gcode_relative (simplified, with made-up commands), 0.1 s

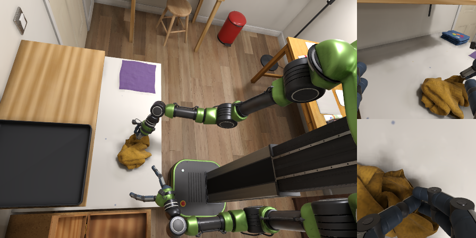R 599 -218 884, 35 -3 -94, -11 -99 -1, 0, tips 0 -3 142, 12 4 144, -12 7 146. L 556 73 1062, 77 -54 -34, -57 -82 0, 126, tips 0 75 145, 12 -74 147, -12 -74 147. Base. Camera 649 195 2041, -23 -40 -89, -97 -1 25

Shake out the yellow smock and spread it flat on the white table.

T1 G91 G1 X-0.5 Y1.9 Z10.5 A-0.2 B-1.2 C0.8 S0.0
